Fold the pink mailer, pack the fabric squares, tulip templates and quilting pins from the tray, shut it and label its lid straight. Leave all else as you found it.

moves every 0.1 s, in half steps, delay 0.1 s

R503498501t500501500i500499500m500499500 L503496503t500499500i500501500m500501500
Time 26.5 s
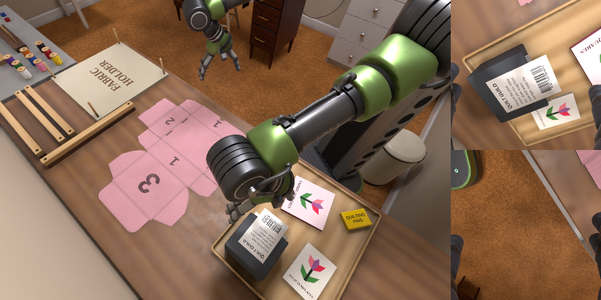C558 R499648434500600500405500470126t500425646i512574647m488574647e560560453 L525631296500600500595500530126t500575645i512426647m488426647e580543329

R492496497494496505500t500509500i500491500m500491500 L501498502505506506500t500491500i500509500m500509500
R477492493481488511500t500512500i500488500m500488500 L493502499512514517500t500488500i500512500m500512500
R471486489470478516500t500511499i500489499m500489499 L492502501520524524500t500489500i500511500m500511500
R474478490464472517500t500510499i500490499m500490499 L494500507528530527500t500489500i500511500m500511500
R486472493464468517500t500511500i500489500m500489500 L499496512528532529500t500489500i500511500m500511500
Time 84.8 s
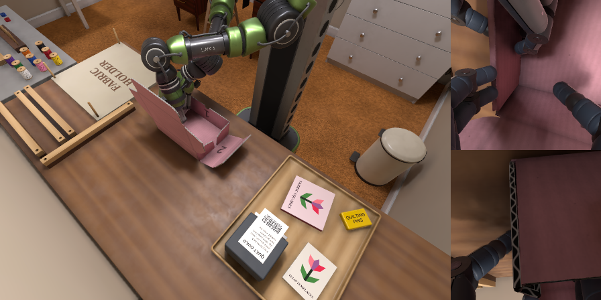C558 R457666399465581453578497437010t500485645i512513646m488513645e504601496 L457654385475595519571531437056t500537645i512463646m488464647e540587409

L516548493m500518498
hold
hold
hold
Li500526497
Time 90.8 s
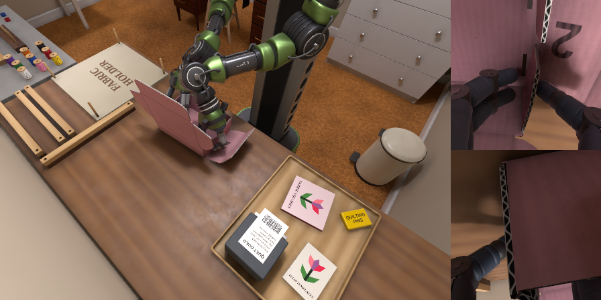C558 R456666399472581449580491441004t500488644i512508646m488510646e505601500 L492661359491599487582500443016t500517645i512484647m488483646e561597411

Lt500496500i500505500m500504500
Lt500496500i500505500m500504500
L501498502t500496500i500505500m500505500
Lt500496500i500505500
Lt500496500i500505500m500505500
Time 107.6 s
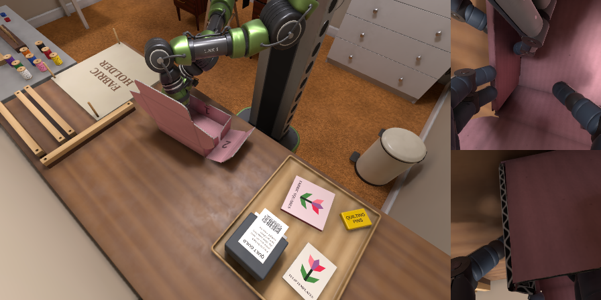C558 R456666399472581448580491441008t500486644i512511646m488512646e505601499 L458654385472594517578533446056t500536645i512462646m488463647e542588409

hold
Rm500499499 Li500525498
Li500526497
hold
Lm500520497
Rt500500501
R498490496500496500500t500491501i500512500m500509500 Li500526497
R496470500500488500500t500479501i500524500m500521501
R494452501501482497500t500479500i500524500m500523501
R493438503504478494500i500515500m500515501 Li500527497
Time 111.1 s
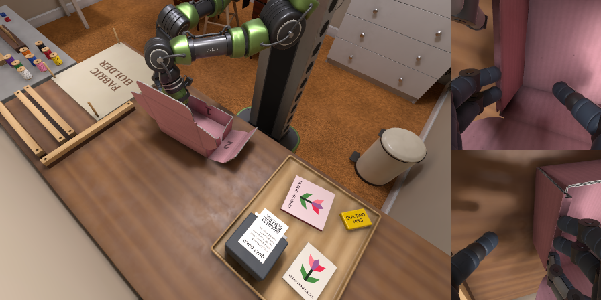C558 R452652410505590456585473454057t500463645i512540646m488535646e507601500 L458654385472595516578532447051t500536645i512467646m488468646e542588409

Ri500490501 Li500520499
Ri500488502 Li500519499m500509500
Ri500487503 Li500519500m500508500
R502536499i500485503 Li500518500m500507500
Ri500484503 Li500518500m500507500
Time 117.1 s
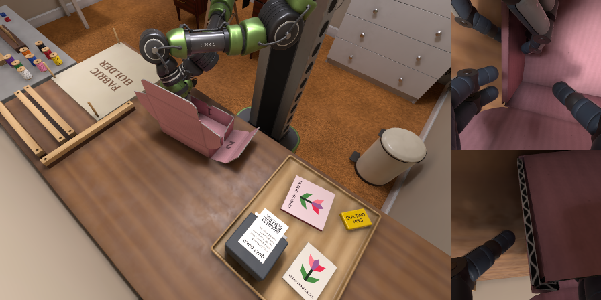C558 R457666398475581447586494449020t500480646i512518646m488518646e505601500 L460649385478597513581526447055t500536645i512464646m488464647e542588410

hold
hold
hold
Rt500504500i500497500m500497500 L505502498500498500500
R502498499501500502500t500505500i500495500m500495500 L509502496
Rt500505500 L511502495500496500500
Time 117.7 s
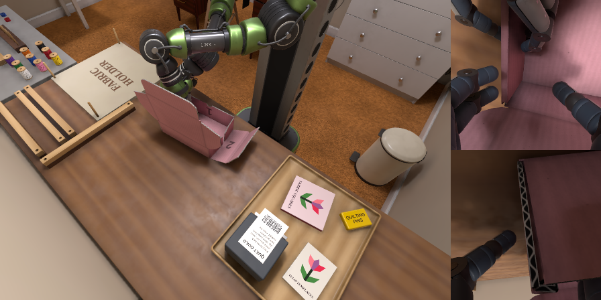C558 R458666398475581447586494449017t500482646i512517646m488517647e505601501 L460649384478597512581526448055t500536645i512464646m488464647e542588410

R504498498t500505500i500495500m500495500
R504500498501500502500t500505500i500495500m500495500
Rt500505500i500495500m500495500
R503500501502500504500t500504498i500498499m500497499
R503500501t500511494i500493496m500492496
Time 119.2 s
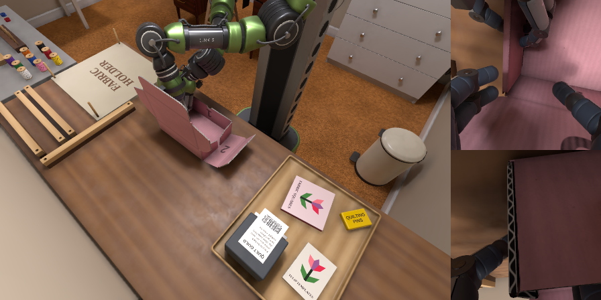C558 R458666399464581454576497435003t500490644i512510646m488511646e504601497 L459644384479597515575525439055t500536645i512464646m488464647e541588410

hold
L501498502
hold
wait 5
R502496499t500513494i500489496m500488495 L505492502500502500500
R503494501500498500500t500510496i500492497m500491497 L513486501499506503500t500496500i500504500m500504500
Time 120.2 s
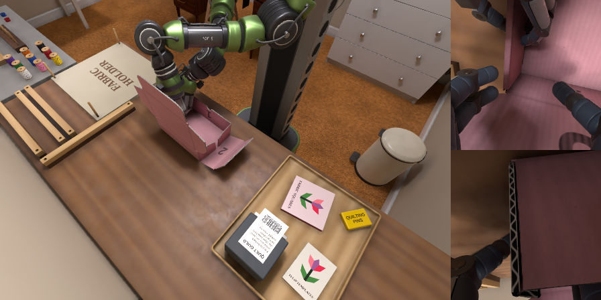C558 R459666399463581455575497434003t500490644i512510646m488510646e504601496 L459643385480597516573525437055t500536645i512464646m488464647e541587410

R503494501500496500500t500508497i500494498m500493497 L540472477498506510500t500488500i500512500m500512500
R503496501t500506498i500495499m500494498 L574464449497506517500t500488500i500512500m500512500
Rt500505498i500496498m500495498 L602460425495502522500t500496500i500503500m500504500
Rt500504499i500497499m500496499 L619462413493498523500t500493498i500506499m500506499
Rt500503499i500498499m500497499 L624470411490496522500t500497500i500503500m500504500
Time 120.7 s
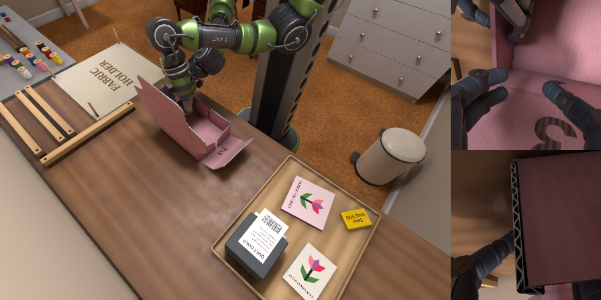C558 R459665399464581454576497435005t500489645i512511646m488511646e504601497 L467638379473595515569530434034t500526646i512474647m488475647e551593410

Rt500502499 L624476411489492518500t500494499i500505499m500505499
Ri500498499m500498499 L624484411486490513500t500487496i500510497m500511497
Rt500502499i500499499 L625490413486488508500t500499500i500501500m500502500
Rt500502500i500499500 L626496414487488506500t500504502m500498501
Ri500498500 L626504414487488501500
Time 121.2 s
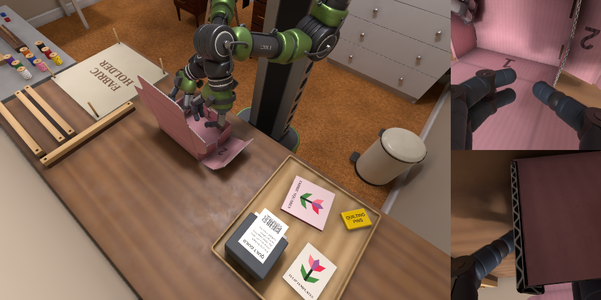C558 R459665399464581454576497435006t500488645i512512646m488511646e504601497 L491634360461592506569533436015t500515643i512482645m488483645e571599412

Rt500503499i500497499m500497499 L624514415488488499500
L623526418489488496500
Ri500498499 L617546423492492493500
Rt500502499m500498499 L606568434497500488500
L579596456502512484500
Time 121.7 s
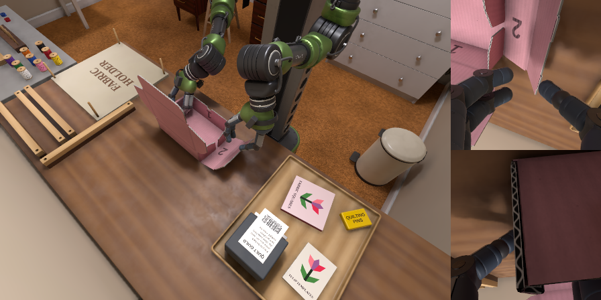C558 R459665399464581454576497435006t500488645i512512646m488511646e504601497 L515637343461592497574529439026t500522646i512479646m488479647e582601416

Rt500502500 L545610482507522481500t500501500m500499500
L501574513508520488500
Rt500503499m500497499 L468522536507514497500t500504500i500496501m500496500
L448480550510508508500
Rt500502499m500498499 L442466555517506519500t500503500i500495501m500496500
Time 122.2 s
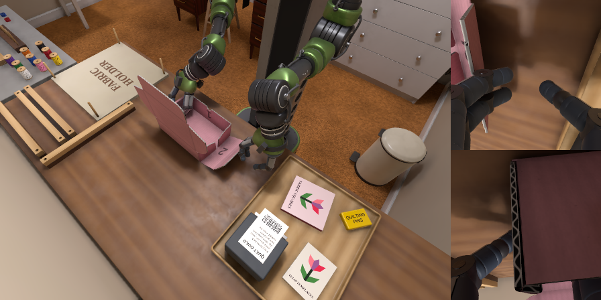C558 R459665399464581454576497435006t500488646i512512646m488511646e504601497 L523653340470595504569525432028t500523646i512478646m488478647e583601416

Ri500499500 L444474552523506527500t500505500i500494500m500495500
L448486545529506531500t500503500i500496500
L453496541532508536500t500506500i500494500m500493500
Rm500498500 L456502538534508537500i500494500m500495500
L460508533535510539500i500494500m500497500
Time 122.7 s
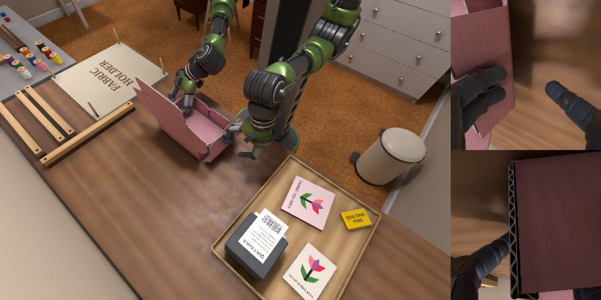C558 R459665399464581454576497435006t500488646i512512647m488511646e504601497 L512648349455587520561546435041t500530646i512472647m488471647e582601416

L462514533534510537500
L464516532534508537500i500496500
Rt500502500m500499500 L463518534534508537500i500496500
L461518540536506536500
L462516541534506531500t500501500i500496500m500499500
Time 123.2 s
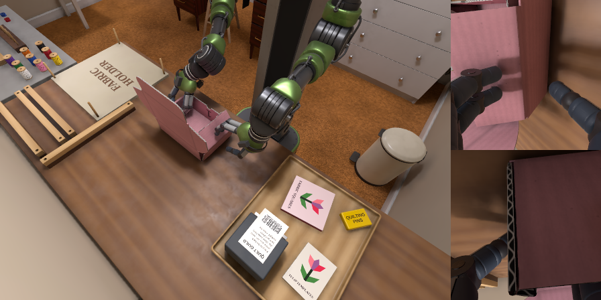C558 R459665399464581454576497435007t500487646i512511647m488511647e504601497 L504651356437566542541573446048t500533646i512467646m488468647e581601413

Rt500502499 L469512538519504513500
Rm500500499 L476506529500500491500i500498500
L483502521481496473500m500499500
L486500517473494464500t500501500i500501500
L486500517469494461500
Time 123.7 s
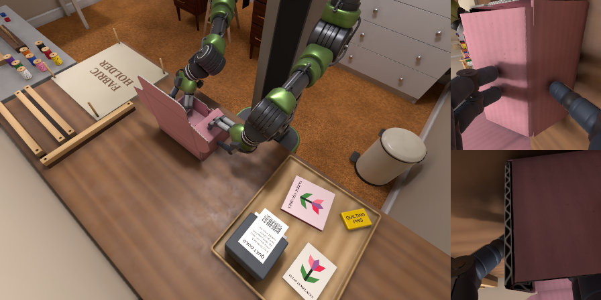C558 R459665399464581454576497435007t500487646i512511646m488512647e504601497 L498653363434557549536581454050t500533646i512464646m488468647e580600412

Ri500501500 L487502515468494459500t500499500i500503500m500502500
L488510512467494460500t500497499i500501500
Ri500499500m500499500 L490518511467494460500t500493498i500504500m500504499
L493528510465494467500t500494499i500503500
Ri500499500 L497534508464494474500
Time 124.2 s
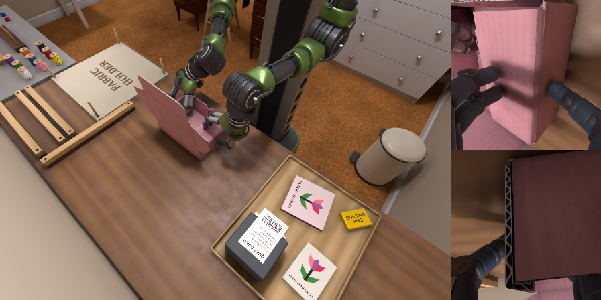C558 R459665399464581454576497435008t500487646i512512647m488512646e504601497 L496655365451581532557557441046t500531645i512466646m488469646e578600414

Rt500501500 L498536505464494483500t500496500i500504500m500504500
Rt500499500i500501500m500501500 L502534504464494492500i500504500
Rt500498500i500503500m500503500 L505528502466496502500t500497500i500505500m500504500
Rt500497500i500505500m500504500 L508522503468496508500t500497500
Rt500496500i500506500m500505500 L510516502471498513500t500497500i500504500m500503500
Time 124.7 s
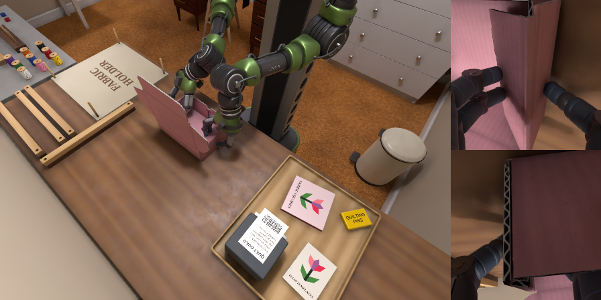C558 R459665399464581454576497435010t500485646i512513647m488513647e504601497 L495661365461592509565535432037t500526644i512470646m488473646e579601418

Rt500489499i500512500m500512500 L510512502472498515500t500496500i500504500m500504500
Rt500488499i500512500m500512500 L510510502469496514500t500495499i500505499m500504499
R501494502 L507508501463492510500t500494499i500506499m500505499
R501464502 L508506503459488507500t500494498i500507499m500506499
R501432502m500502500 L506504504459488506500t500495498i500507499m500506499
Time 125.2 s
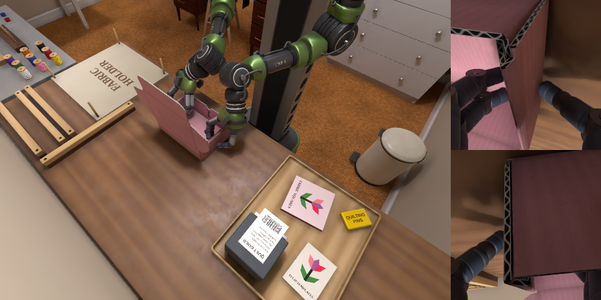C558 R459665399464581454576497435036t500473646i512526647m488526647e504601497 L497664365454588489564525428028t500520644i512473646m488478645e588601423

R501404502 L505504502469492505500t500494498i500507499m500506499
R503394497499502498500t500496500i500504500m500504500 L504506500483498506500t500493498i500508499
R513394475498504486500t500492500i500508500m500508500 L506508499494502507500t500492498i500508499m500505499
R528404446496504471500 L505508498500504509500t500492498i500508499m500506499
R547428415500500461500m500505500 L507510497500504511500t500492497i500509498m500507498
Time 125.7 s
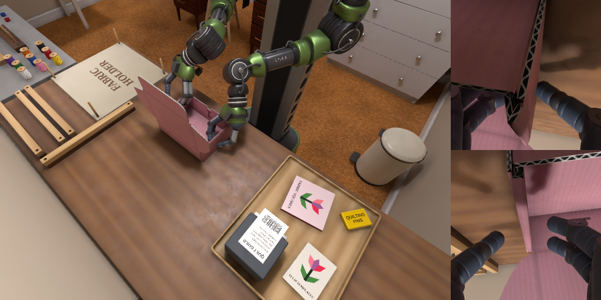C558 R459649398465582454575495434046t500468645i512531647m488531647e504601498 L497664364451582471567514427021t500517643i512477645m488482645e592601425

R562458395505494458500 L507512497502506510500t500491498i500511498m500509498
R571488386514488458500 Lt500491497m500510497
R575508385520486458500 Lt500491497i500512497m500511497
R573522394528486459500 Lt500490497i500512497m500512496
R567530406533486461500 L503506501500500500500t500490497i500513497m500512496
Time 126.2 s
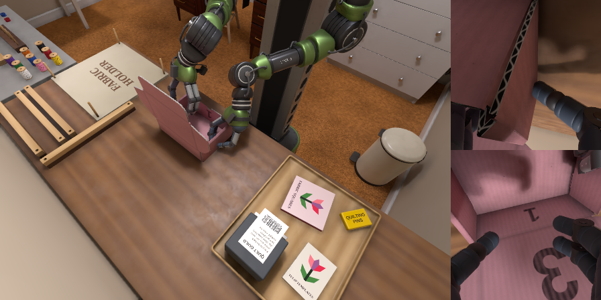C558 R471641379490590458574479436054t500463645i512535647m488535647e502599476 L498665364446579473564518425016t500514642i512479645m488483646e595601426

R559538423535488462500 Lt500489496i500513496m500513495
R552540439534490465500
R534528463526494475500 Lt500488496i500514496m500515495
R519514483
R507504497 Lt500487495i500515495m500516494
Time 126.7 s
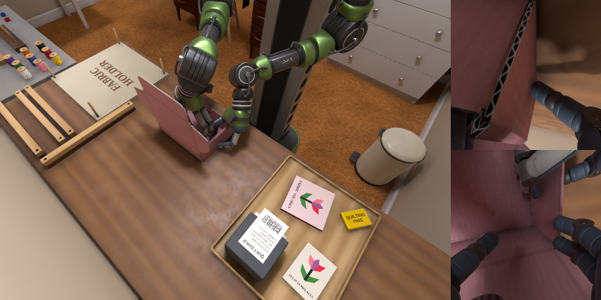C558 R483649364515597479573475436054t500463645i512535647m488535647e498590450 L498665364445579472564518425013t500512642i512481645m488484645e595601426

Lt500486494i500516495m500517493
hold
Lt500484493i500516494m500518492
hold
Lt500483492i500517493m500519491
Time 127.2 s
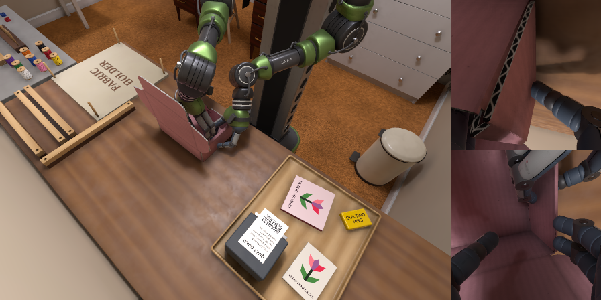C558 R484649363518597482573475436054t500463645i512535647m488535647e498589448 L498665364446579472564518425011t500512642i512482645m488485646e595601426

R499498503
hold
hold
L500504504498496496500t500487495i500514495m500516493
L500504504494492492500t500490497i500512496m500514494
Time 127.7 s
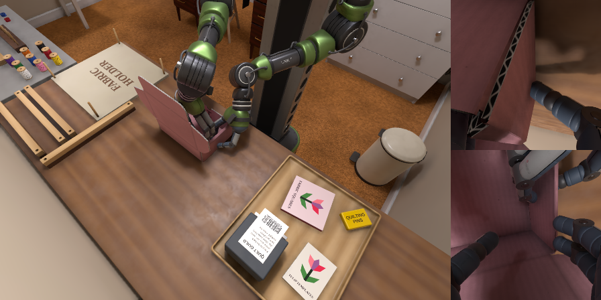C558 R484649363518597482573475436054t500463645i512535647m488535647e498589448 L498665363446579472564518425010t500511642i512483645m488486645e595601426

L500504504492490488500t500491498i500510497m500513495
L501504502491488489500t500492498i500509497m500512495
L501504502494492492500t500493498m500511496
Li500508498m500510496
Lt500493498i500507498
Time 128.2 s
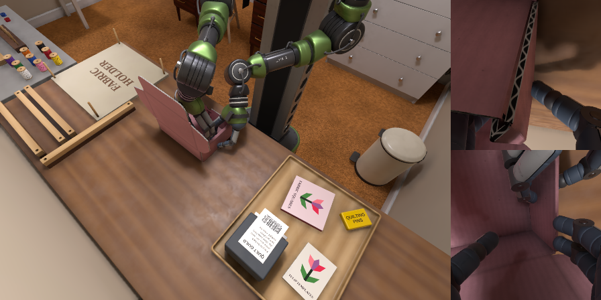C558 R484649364518597482573475436054t500463645i512535647m488535647e498589448 L498665364452580465569510428011t500512643i512483645m488486646e592601425

Lt500494498
Lm500509496
hold
R503502501
R507508501500496500500
R507514501500494500500
R505518502
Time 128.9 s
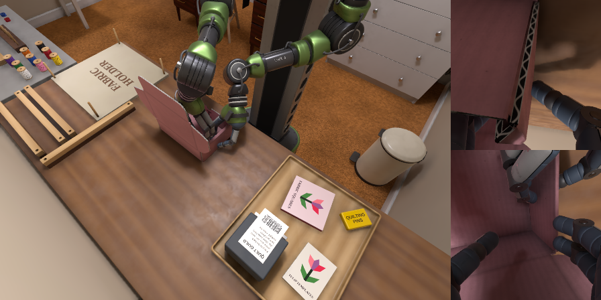C558 R484650364518597482573475436054t500463645i512535647m488535647e498589448 L498665364453581464569509429011t500512644i512483645m488486645e592601425

R502522504500496500500
R500524504 L502504499499498498500
R498526505 L500504500498496496500
R496532506500500500500 L501504502
R496538506 L499504503498496496500
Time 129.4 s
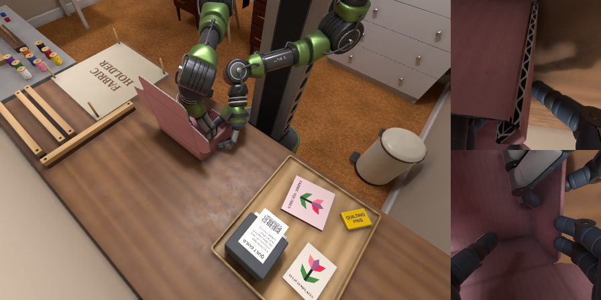C558 R485653364519596482574474439055t500463645i512537646m488536646e498589448 L498665364453581464570508429010t500512644i512484645m488486645e592601424

R496544506 L499502503498496496500t500493498i500504499m500507498
R499542507i500497501 L498502501m500505499
R499538507i500496502m500497501 Lt500492497
Rm500498501 Lt500492497i500503499
Li500504499
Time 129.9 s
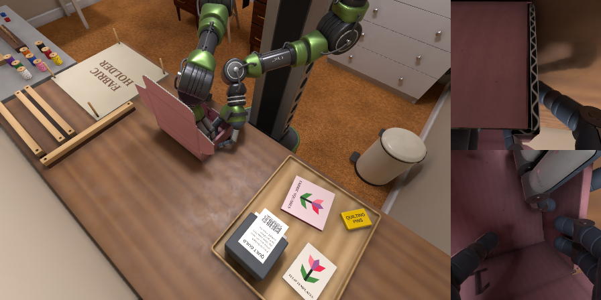C558 R484659365520596481574473439054t500463645i512535646m488535646e498589449 L498666364456581461572506431005t500512644i512488644m488491644e590601424

hold
Ri500501500
Rm500501500
Ri500502500
Ri500503500
Rm500502500
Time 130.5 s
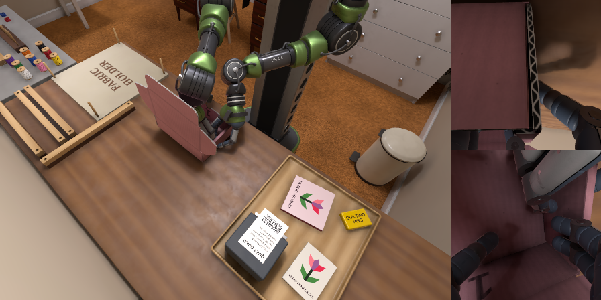C558 R484659365519597482574474438053t500463645i512533647m488534647e498589449 L498665363456581461572506431005t500512644i512488644m488491644e590601424

Ri500503500
R499500503i500504500
R497498503i500504499
hold
R496496506
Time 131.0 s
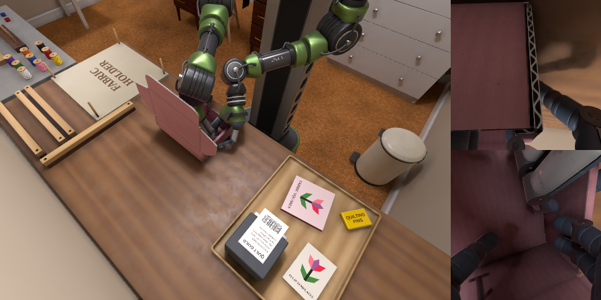C558 R484659365519597482574474438054t500463645i512535647m488536647e498589449 L498665363456581461572506431005t500512644i512488644m488491644e590601424

R496496506 Lt500492497i500506498m500504499
R496498506
R496498506
R496496506
R497486503i500502501
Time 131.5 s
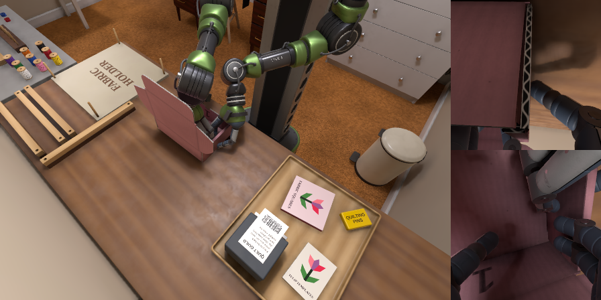C558 R483659365519597482574474438055t500463645i512536646m488536647e498590450 L498665364456581461572506431005t500511644i512488644m488490645e590601424

R499476503i500502501
R502464499
R504456498i500499500
R514456492i500498500
R520462486
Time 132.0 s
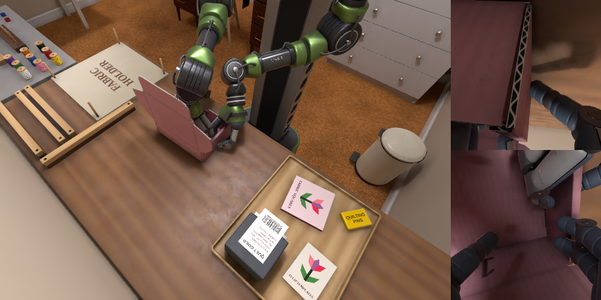C558 R482654366519597482574474438056t500463645i512538647m488536647e498590450 L498665364456581461572506431005t500511644i512488644m488489645e590601424

R518474487
R512486492
hold
Lt500493498i500507497m500506498
hold
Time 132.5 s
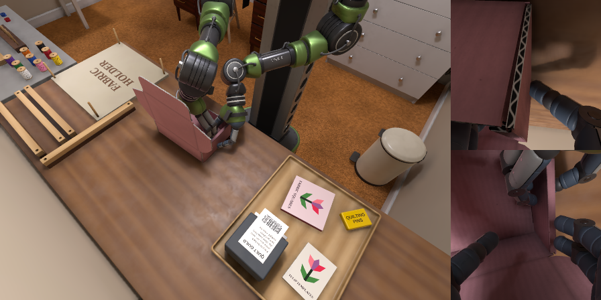C558 R485649363519597482574474438055t500463645i512536647m488536647e498589448 L498665364456581461572506431005t500511644i512488644m488489645e590601424

hold
Lt500496499i500504499m500503499
Lt500500499i500500501m500501500
Lt500502500i500499500m500499500
Lt500503500i500497500m500497500
hold
Lt500502500
Lt500503500i500499500m500497500
Lt500504501i500499501m500497501
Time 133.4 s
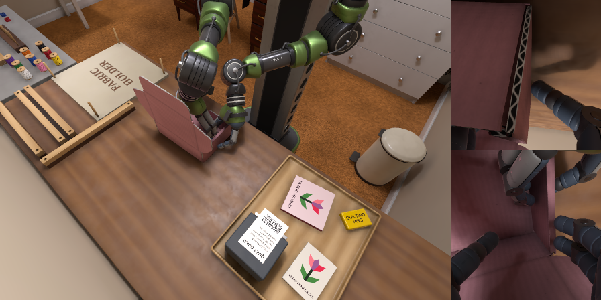C558 R485649363519597482574474438055t500463645i512536647m488536647e499589448 L498666364456581462572506431012t500514644i512485645m488486645e590601424

Lt500504501i500498501m500497501
Li500498501m500497501
Lt500502501
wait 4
L499498503
hold
hold
R497478499500494500500 Lt500508499i500491500m500492500
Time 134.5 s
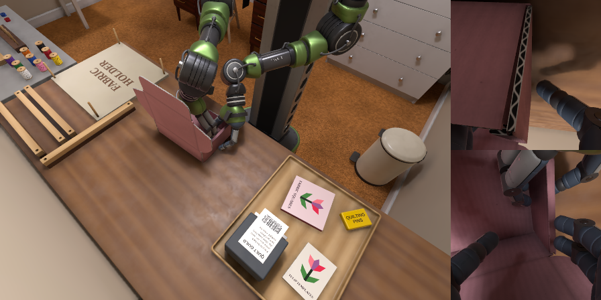C558 R485649363519597482574474438055t500463645i512536647m488536647e499589448 L498666364456581462572506431020t500520646i512482646m488482646e590601424

R492458501497490499500t500504500i500496500m500495500 Lt500513499i500486500m500486500
R470442527488486499500t500505500i500495500 Lt500512500m500488500
R449438563476486496500t500505500i500495500m500495500
R428442594468488497500t500505500i500494500m500495500
R420444609462490499500i500497499m500497499 L500492504t500503500i500496500m500496500
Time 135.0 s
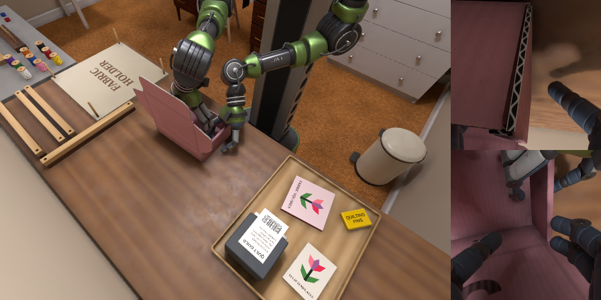C558 R482642366521596479578471444047t500468645i512532647m488532647e498591453 L498666363456581462572506431046t500532645i512469646m488469647e590601424

R418448614465492505500t500509498i500493498m500492498 L501462506501498502500t500503500m500497500
R416454615468494508500t500503499i500497499m500497499 L502426505502496505500
R416460615474496510500t500499500i500500501m500500501 L503396503505494506500
R415466613477498513500m500502501 L509384500505492506500t500504500i500496500m500496500
R413474614482500513500 L534390482505494502500t500512500i500488500m500487500
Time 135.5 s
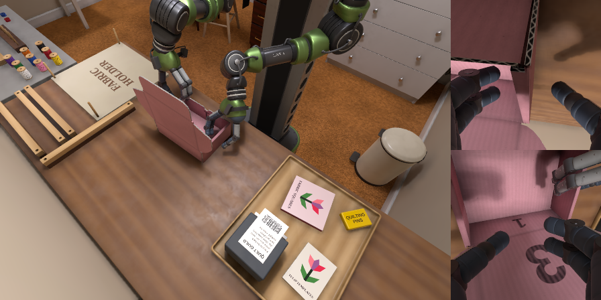C558 R465632387521589459581461457035t500474645i512527646m488526646e498600480 L498657364455581462573508432052t500535645i512466646m488466647e592601424

R411480613484504514500 L564404462506494495500t500520500i500480500m500480500
R411486613489506514500 L590424442506494489500t500525500i500476500m500475500
R411490613492510517500 L604438429506492484500t500525500i500473500m500474500
R410496611497512517500 L610456422505488482500t500517501i500480500m500481500
R415500604498512516500 L614468418506486480500t500510500i500488499m500489499
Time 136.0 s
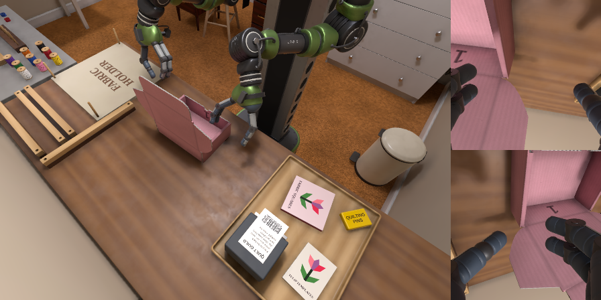C558 R447628409512585449584464459039t500472645i512528647m488527647e505601495 L510639357459584464576509435108t500563646i512438647m488438647e596601427

R438502576 L615480415508482479500t500506499m500496499
R465502544 L614488413510482478500m500498500
L613496411514482478500i500499500
R498500505501502502500 L613506411516482477500
L613514411521484478500
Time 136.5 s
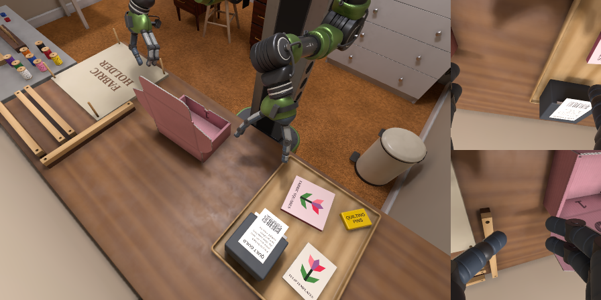C558 R435628423504585448584469455039t500472645i512528647m488527647e509601499 L532635340475591466583502444126t500575645i512426646m488426647e593601427

R503498501 L614522413522484477500
L612532414529488476500
L611540417533492476500
L604550424538498478500
L594554436540502482500
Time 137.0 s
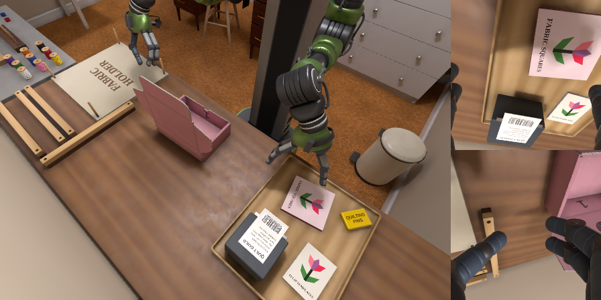C558 R435628423503585448584469455039t500472645i512528647m488527647e509601499 L555640323492598481587498452126t500575645i512426646m488426647e585601417

L568542456530504489500
hold
hold
L504500500501500497500
L501498502
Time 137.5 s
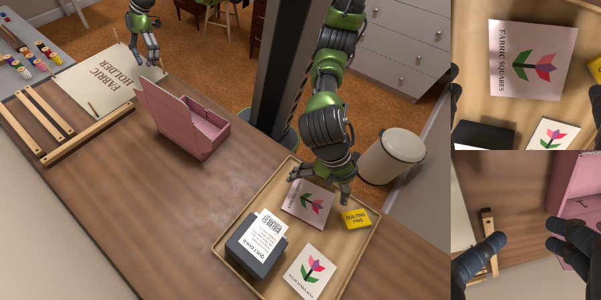C558 R435628422503585448584469455039t500472645i512528647m488527647e509601499 L567647315499600500587501450126t500575645i512426646m488426647e582599405

hold
hold
hold
hold
Lt500505498i500496498m500496498
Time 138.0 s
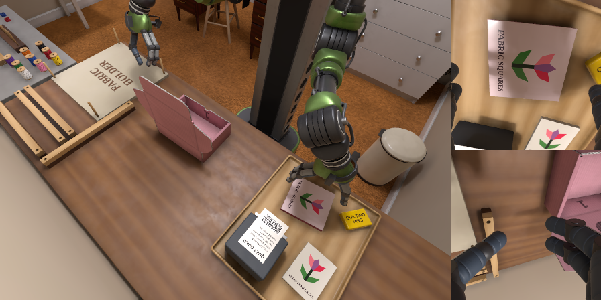C558 R435628423503585448584469455039t500472645i512528647m488527647e509601499 L567647314500600500587500450126t500575645i512426646m488426647e581599404

Lt500514492i500486493m500486492
Lt500522486i500477487m500477486
Lt500522484i500477484m500477484
hold
hold
